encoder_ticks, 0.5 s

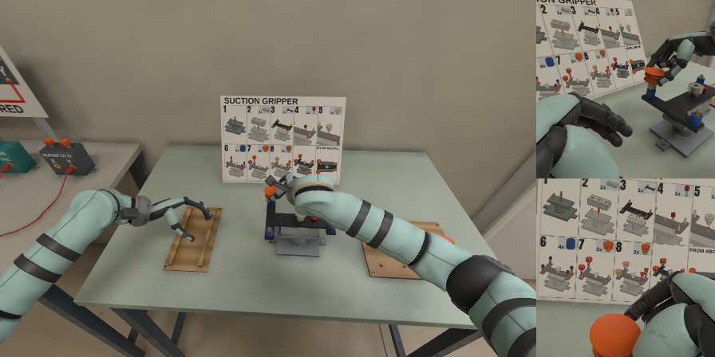R joints 52 26 -53 92 39 -73 123, 560 19 147, 20 60 -77, 95 -32 -1, 22, tips 12 15 104, 12 61 105, 5 38 52. L joints 17 47 -14 103 110 -68 33, 439 188 151, -26 -72 -65, -94 34 0, 55, tips 12 -6 105, 18 -73 106, 3 -73 106. Torso joints 340. Base. Camera 99 6 627, 73 4 -68, 6 -100 0
2639,2340,1448,3099,2492,1221,3449,22,12,15,104,12,61,105,5,38,52,2245,2588,1885,3217,3304,1277,2421,55,12,-6,105,18,-73,106,3,-73,106,340,0,0,2048

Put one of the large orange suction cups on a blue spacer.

2640,2341,1449,3100,2495,1219,3449,23,12,13,104,12,62,105,5,38,52,2245,2588,1885,3217,3304,1278,2421,55,12,-5,105,18,-73,106,3,-73,106,340,0,0,2048
